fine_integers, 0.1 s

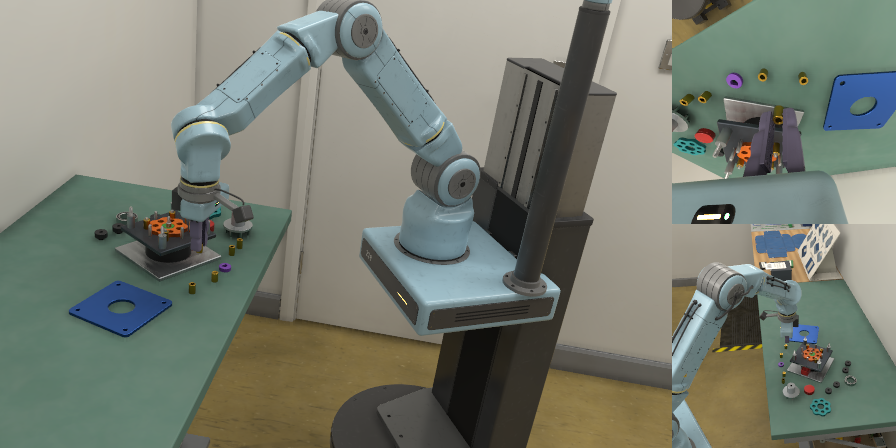R 601 136 84, 0 -1 -100, 61 79 -1, 11. Base. Camera 825 1254 692, -35 -83 -44, -93 34 11
60144,13606,8365,-10106,-29745,87,1085,0,0,0

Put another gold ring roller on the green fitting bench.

58900,16789,4865,-10096,-29735,63,802,19,-8,-2
